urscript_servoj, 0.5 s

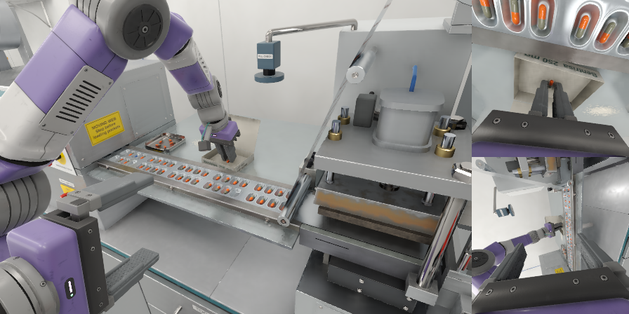R joints -3 40 40 130 111 27 99, 269 237 186, -9 97 -24, 3 -23 -97, 94. L joints 24 31 -72 106 52 30 -30, 115 669 20, 0 33 -94, -100 0 0, 14. Torso joints 232. Camera 506 85 405, -46 74 -49, 87 50 -7
servoj([-0.0541, 0.7015, 0.7042, 2.2688, 1.9338, 0.4701, 1.7278]) # right
rq_move(0) # right
servoj([0.4137, 0.5384, -1.2483, 1.8459, 0.9134, 0.5268, -0.5292]) # left
rq_move(217) # left
set_torso([0.232])

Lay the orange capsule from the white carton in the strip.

rq_move(233) # left
